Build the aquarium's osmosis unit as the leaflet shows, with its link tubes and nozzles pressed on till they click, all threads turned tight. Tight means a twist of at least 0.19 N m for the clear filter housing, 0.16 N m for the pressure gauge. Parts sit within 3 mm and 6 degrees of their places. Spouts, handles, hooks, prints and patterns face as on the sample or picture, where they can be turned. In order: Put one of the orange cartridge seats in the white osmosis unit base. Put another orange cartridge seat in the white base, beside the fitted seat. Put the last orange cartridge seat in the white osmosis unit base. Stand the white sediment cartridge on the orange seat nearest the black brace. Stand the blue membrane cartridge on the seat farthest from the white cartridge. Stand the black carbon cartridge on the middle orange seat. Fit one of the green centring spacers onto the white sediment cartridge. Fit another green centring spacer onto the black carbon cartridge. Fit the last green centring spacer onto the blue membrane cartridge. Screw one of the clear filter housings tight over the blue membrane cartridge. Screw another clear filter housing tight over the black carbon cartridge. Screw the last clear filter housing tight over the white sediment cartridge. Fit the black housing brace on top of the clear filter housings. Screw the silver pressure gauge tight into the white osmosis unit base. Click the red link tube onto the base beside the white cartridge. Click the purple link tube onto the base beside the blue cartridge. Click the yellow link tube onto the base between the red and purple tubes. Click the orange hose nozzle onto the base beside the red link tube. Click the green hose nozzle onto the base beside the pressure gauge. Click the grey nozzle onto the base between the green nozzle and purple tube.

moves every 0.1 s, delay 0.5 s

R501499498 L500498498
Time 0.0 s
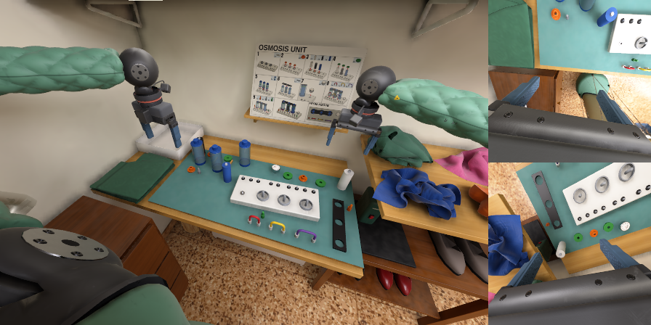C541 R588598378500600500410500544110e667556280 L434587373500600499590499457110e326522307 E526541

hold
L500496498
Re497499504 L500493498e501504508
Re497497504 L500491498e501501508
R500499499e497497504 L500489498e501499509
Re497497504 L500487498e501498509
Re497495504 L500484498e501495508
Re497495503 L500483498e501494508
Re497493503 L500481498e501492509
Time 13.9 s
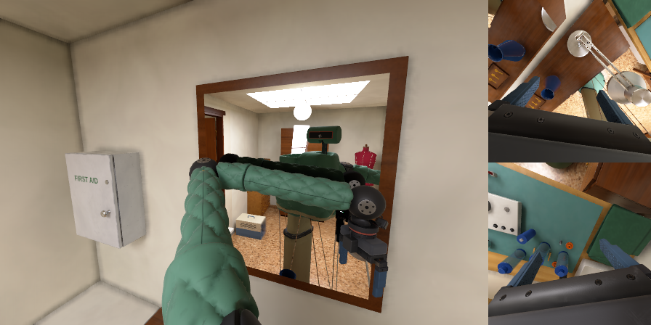C508 R672654243500600500483500598110e637590122 L578600365500600499518499402110e460534413 E580508

R498498500 E484505
E462512
E435520
E407529
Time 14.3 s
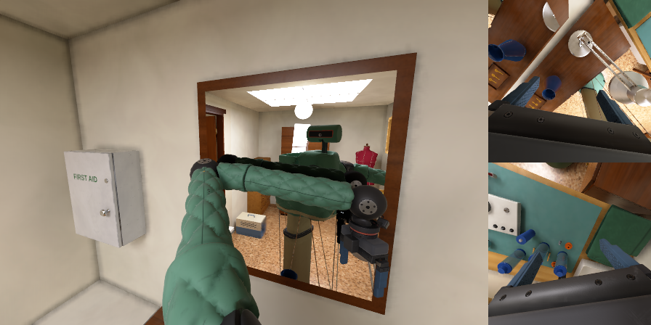C508 R673654242500600500483500598110e638590120 L578600364500600499518500402110e462536413 E580508

E382537
E360543
E345548
E332552
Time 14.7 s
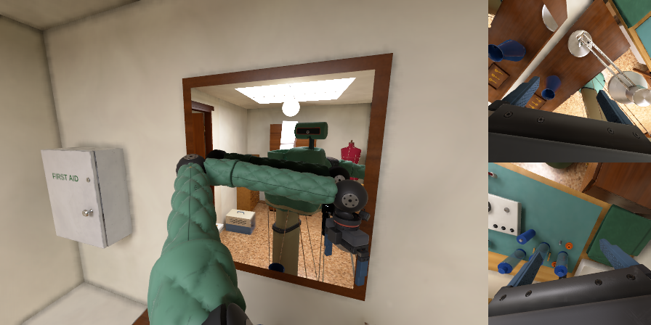C511 R667652273500600500466500594110e654588147 L552599376500600499535499406110e429533403 E570511

E326554
E325555
E330553
E340550
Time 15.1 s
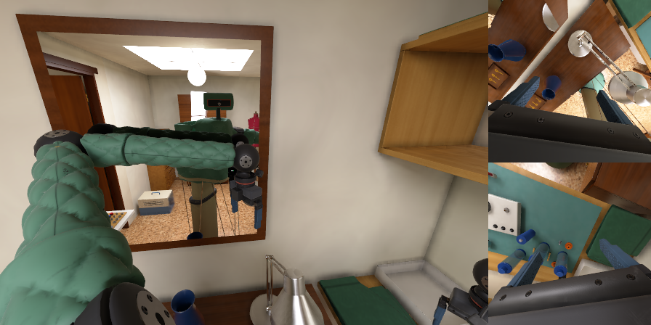C521 R623649348500600500424500565110e673585232 L473595383500600499576499435110e352530346 E541520

E356545
E378538
E403530
E430522
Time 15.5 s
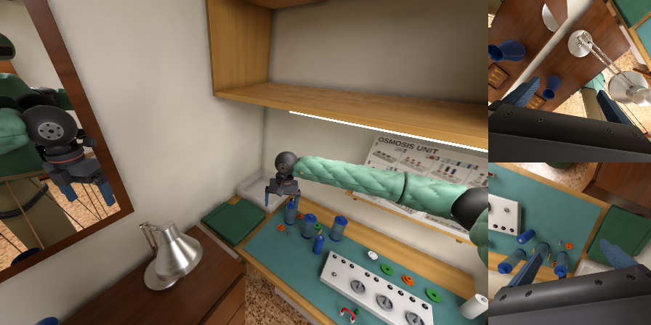C535 R491642401500600500401500487110e611578360 L365589312501600500599499513110e311523197 E493535

E459513
hold
hold
hold
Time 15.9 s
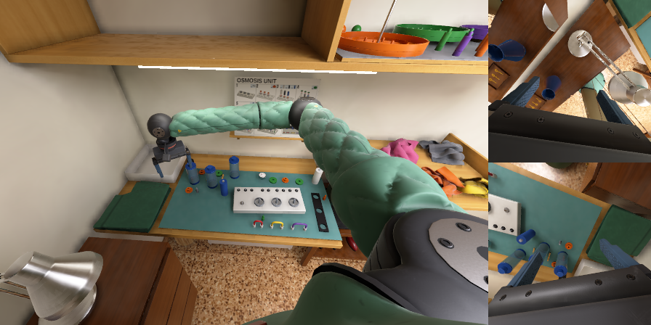C544 R411639379500600500418500443110e537575398 L340586242501600500582499557110e346520115 E465544

hold
hold
hold
R499505506501503500460
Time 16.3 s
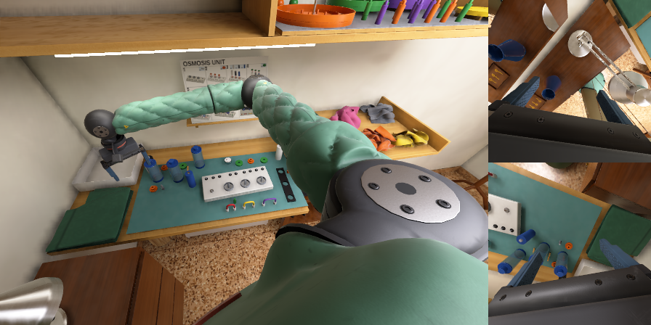C546 R391638365500600500427500432110e512574402 L340585220501600500573499568110e363519095 E457546

R496514513501507500460
R491525522503516501460
R488533529504524501460
R486539533505531501466
R485540534506533502500
R487541532507532503500
